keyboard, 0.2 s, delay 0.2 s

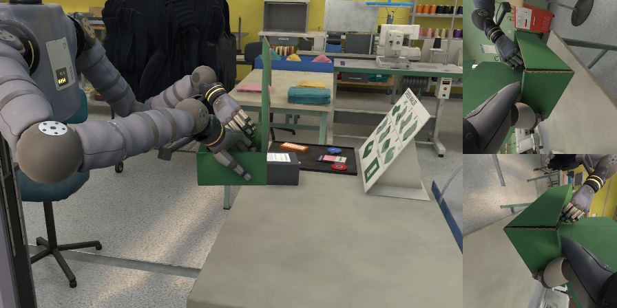R 44 405 983, 66 74 -7, 3 7 100, 7, tips 13 32 125, 18 53 125, 4 54 125, -13 53 122, -29 51 109. L 47 396 1229, 69 72 -1, 1 0 100, 7, tips 13 -43 123, 21 -65 124, 5 -65 125, -12 -65 121, -27 -66 109. Base. Camera 591, 1 34 94, 100 -2 0

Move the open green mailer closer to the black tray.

R> w1 x7 L> x7 B 0 0 6.7
